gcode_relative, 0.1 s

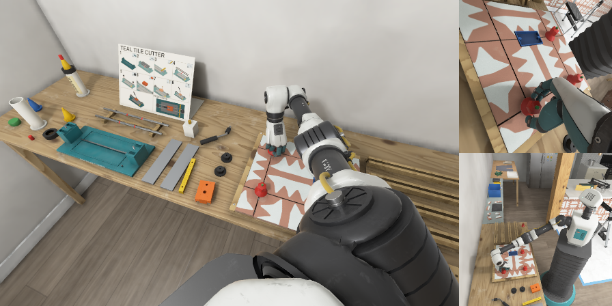R 378 -575 49, 25 -13 -96, -85 44 -28, 39, tips 15 19 124, 24 74 125, 6 74 125, -10 40 66, -21 39 60. Base. Head -40 50. Camera 51 -56 707, 49 -41 -77, -64 -77 0

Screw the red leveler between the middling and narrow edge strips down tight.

G91 G1 X-0.5 Y0.2 Z0.4 A-0.1 B0.3 C5.1 S30.3
M100 (thumb) 0.0 2.4 0.0
M100 (index) 0.0 -2.5 0.0
M100 (middle) 0.0 -2.5 0.0
